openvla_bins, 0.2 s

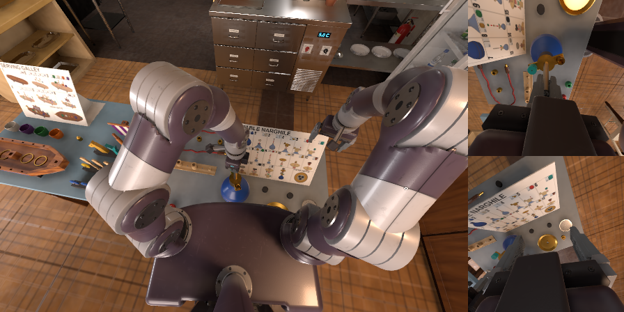R 334 -49 646, 5 37 93, 92 35 -20, 94. L 6 46 704, 0 49 87, -27 84 -47, 13. Base. Camera 936, 0 -49 -87

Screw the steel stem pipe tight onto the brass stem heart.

128 128 128 128 128 128 255 128 128 128 130 170 202 0 128 128 128
